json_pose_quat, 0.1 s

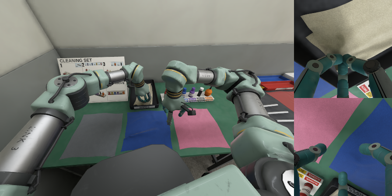R 353 -236 104, -1 -13 -99, 20 97 -13, 64, tips 0 -40 147, 34 20 147, -34 20 147. L 565 -161 39, 6 -26 -96, 97 -21 12, 0, tips 0 7 147, 6 -4 148, -7 -4 147. Base. Head -17 43. Camera 106 -27 507, 70 -22 -69, -30 -96 0
{"right": {"position": [0.353, -0.236, 0.104], "rotation": [0.000, 0.100, 0.993, -0.065], "gripper": 0.064, "thumb": [0.000, -0.040, 0.147], "index": [0.034, 0.020, 0.147], "middle": [-0.034, 0.020, 0.147]}, "left": {"position": [0.565, -0.161, 0.039], "rotation": [0.122, 0.776, 0.616, -0.055], "gripper": 0.000, "thumb": [0.000, 0.007, 0.147], "index": [0.006, -0.004, 0.148], "middle": [-0.007, -0.004, 0.147]}, "base": [0.000, 0.000, 0.000], "head": [-0.300, 0.750]}

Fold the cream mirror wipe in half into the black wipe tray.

{"right": {"position": [0.345, -0.234, 0.097], "rotation": [-0.008, 0.112, 0.991, -0.070], "middle": [-0.034, 0.020, 0.146]}, "left": {"position": [0.564, -0.163, 0.034], "rotation": [0.122, 0.776, 0.617, -0.055], "thumb": [0.000, 0.002, 0.145], "index": [0.001, -0.001, 0.145], "middle": [-0.002, -0.001, 0.144]}, "head": [-0.302, 0.750]}
